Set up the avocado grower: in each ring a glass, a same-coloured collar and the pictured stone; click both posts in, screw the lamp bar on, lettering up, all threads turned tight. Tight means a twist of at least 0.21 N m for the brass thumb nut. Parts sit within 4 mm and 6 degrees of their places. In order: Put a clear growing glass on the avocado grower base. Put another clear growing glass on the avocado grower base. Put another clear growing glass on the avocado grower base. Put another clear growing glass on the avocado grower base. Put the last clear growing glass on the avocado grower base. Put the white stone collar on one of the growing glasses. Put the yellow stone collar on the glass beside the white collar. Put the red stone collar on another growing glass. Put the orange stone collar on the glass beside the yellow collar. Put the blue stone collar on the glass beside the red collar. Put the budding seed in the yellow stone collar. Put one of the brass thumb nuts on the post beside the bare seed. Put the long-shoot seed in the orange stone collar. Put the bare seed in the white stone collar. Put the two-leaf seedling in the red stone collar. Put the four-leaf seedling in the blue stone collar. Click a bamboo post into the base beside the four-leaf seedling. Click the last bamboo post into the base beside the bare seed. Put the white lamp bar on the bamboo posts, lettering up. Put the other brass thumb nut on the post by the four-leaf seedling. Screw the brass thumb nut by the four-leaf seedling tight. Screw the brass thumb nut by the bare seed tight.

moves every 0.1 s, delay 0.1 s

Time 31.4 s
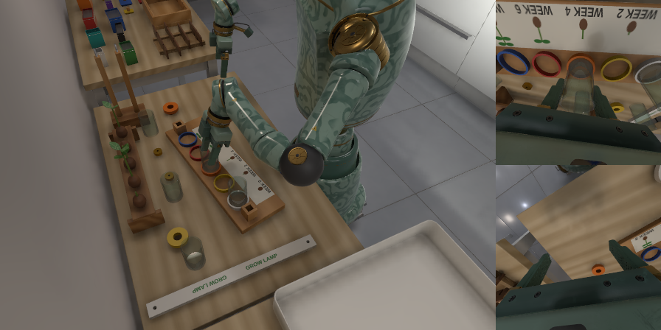C549 R475672516485599497519499402110e485603589 L469686418468594486541500409051e528635367

L500505500
L501504500
L501503500
L501503500
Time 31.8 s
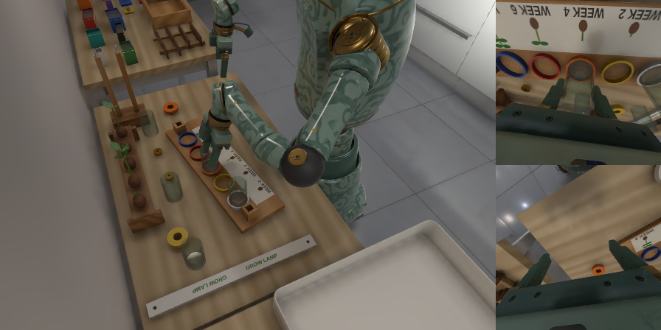C549 R475672516485599497519499402110e485603589 L469688418468594486540500409051e528636368

L500502500500500500511
hold
hold
hold
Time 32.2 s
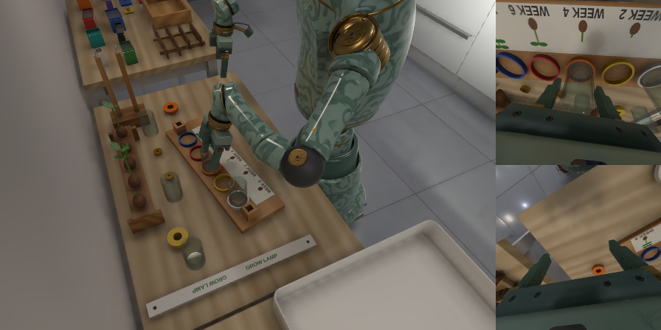C549 R475672516485599497519499402110e485603589 L469688418468594486540500409062e528637368

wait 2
L503492501
L506483503
L509473504
L510469502500500499516
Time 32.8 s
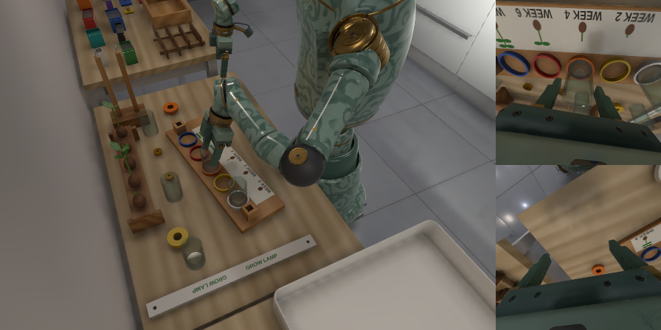C549 R475672516485599497519499402110e485603589 L471682419468594486540500409062e528634367

L507472488501500497500
L503480470502500496500
L499490457503500495500
L496497450503500494500
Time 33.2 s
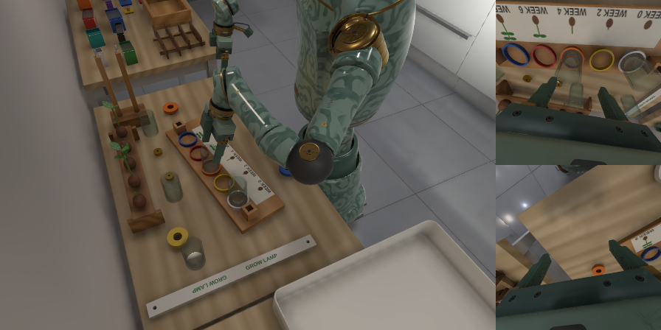C549 R475672516485599497519499402110e485603589 L472673409473595488540500408078e534626361

L494500448503500493500
L494501448503499493500
L494501448502499494500
L494500448502500494500
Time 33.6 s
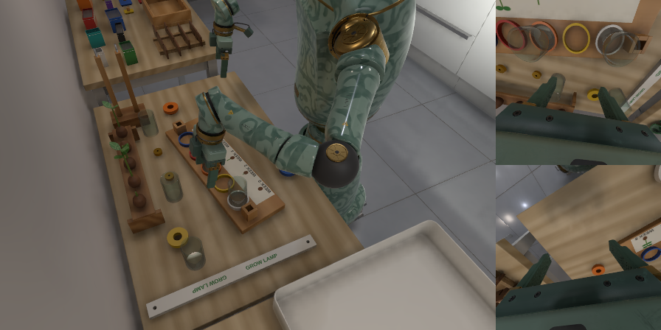C549 R475672516485599497519499402110e485603589 L469674384483598492541500409078e542622356

L495500447502500494500
L494500448503500494500
L494500448503500494500
L494500448502500494500
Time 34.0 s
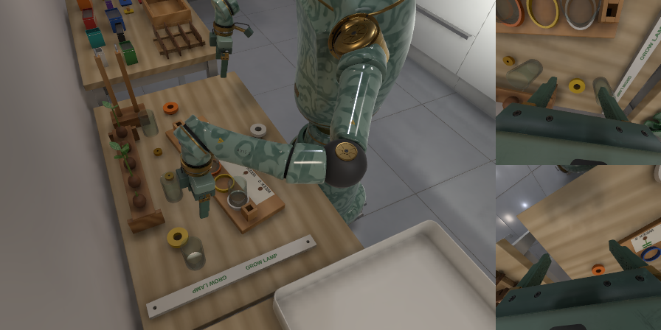C549 R475672516485599497519499402110e485603589 L467674365492600497541500409078e543621356

L494500451502500494500
L495501455502500495500
L497506469501500497500
L498511484
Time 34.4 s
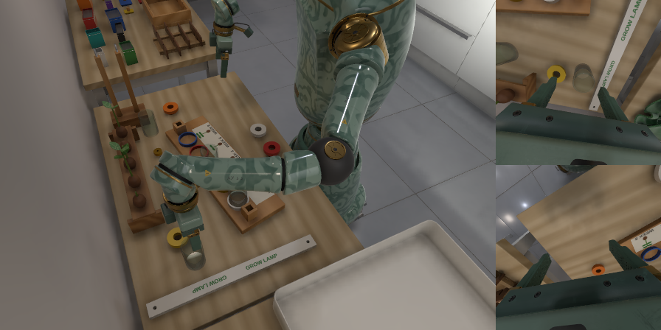C549 R475672516485599497519499402110e485603589 L465676346499600501541501409078e537622358

L499509495
L500503499499500500500
hold
hold
hold
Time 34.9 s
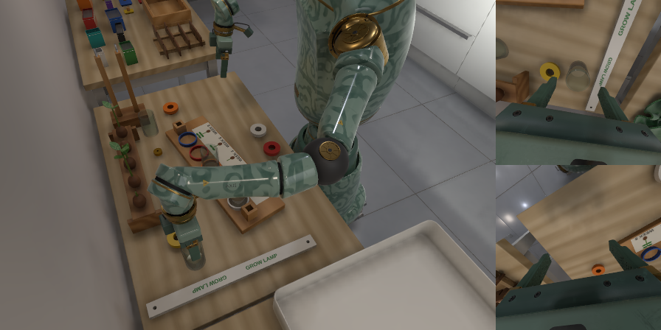C549 R475672516485599497519499402110e485603589 L465678346500600500541500409078e536623359

hold
L500506500
L500514500
L500523501
L500529500
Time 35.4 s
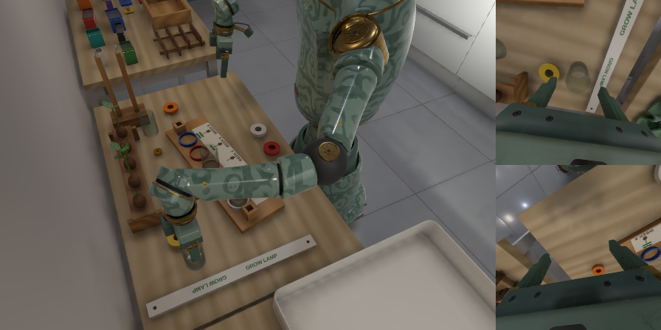C549 R475672516485599497519499402110e485603589 L465683346500600500541500409078e536625359

L501528500
L501523500
L501514500499500500500
L500508500
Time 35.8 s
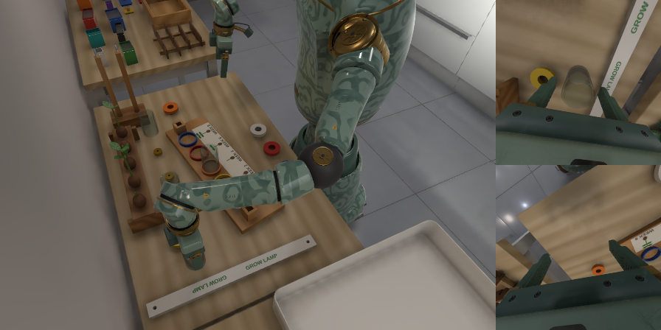C549 R475672516485599497519499402110e485603589 L465693346500600500541500409078e535629361

hold
L500501501
hold
L501500500500500500460
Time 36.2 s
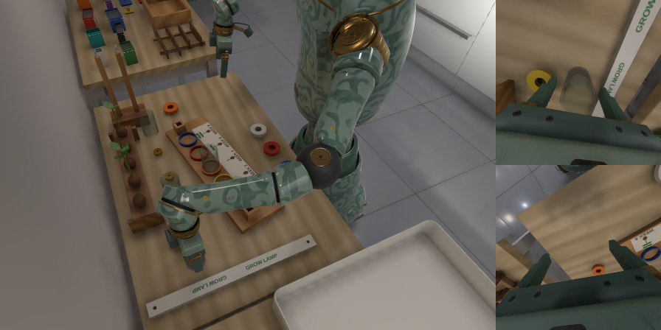C549 R475672516485599497519499402110e485603589 L465694346500600499540500409078e535629361

L501499500500500500460
L501499500500500500460
L500499500500500500460
L500499500500500500490
L500499500500500500490
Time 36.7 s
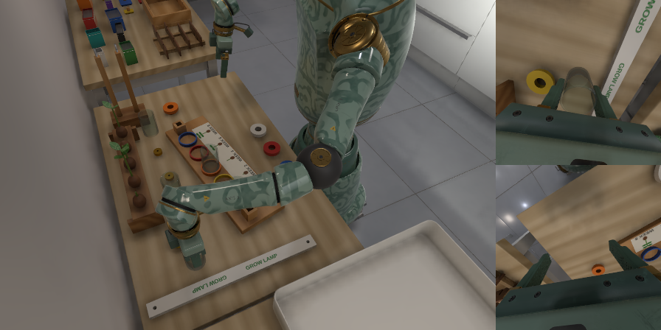C549 R475672516485599497519499402110e485603589 L465694346500600499540500409051e535629361

L500495501500500500490
L500487502
L499480510500502500500
L497476524500506500500
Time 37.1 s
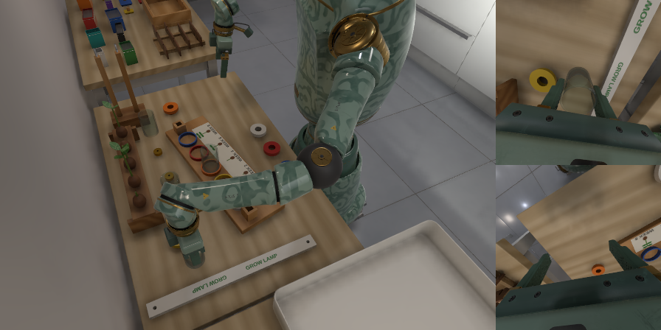C549 R475672516485599497519499402110e485603589 L464690347500600499540500408051e535628360

L496477538500509500500
L497481546500511500500
L500484550501512500500
L504487551501513500500
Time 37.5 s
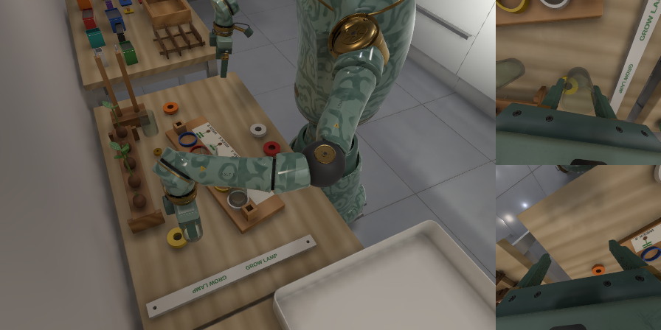C549 R475672516485599497519499402110e485603589 L463681367499600499523499403051e536626360

L509490551501513499500
L515493550501513499500
L520496549501513500500
L524498547500513500500
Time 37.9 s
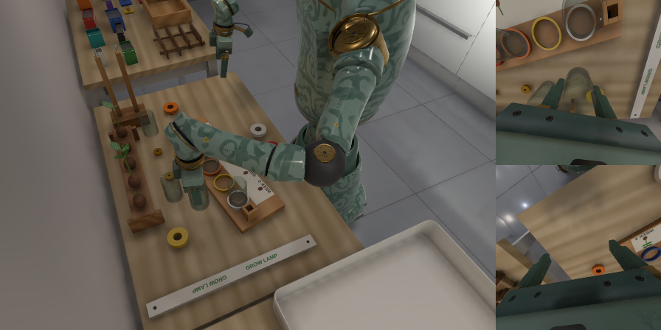C549 R475672516486599497519499402110e485603589 L468679386499600499507499400051e536625359

L527501544500512499500
L529504541501511499500
L525508531501509499500
L516512518
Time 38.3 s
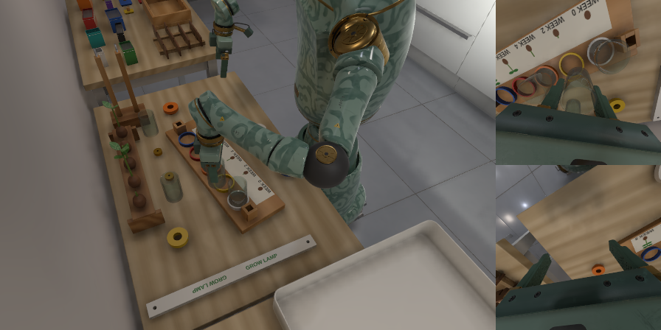C549 R475672516485599497519499402110e485603589 L479680402499600499491499400051e538626359

L507512508500502500500
L502506503
hold
L501499500
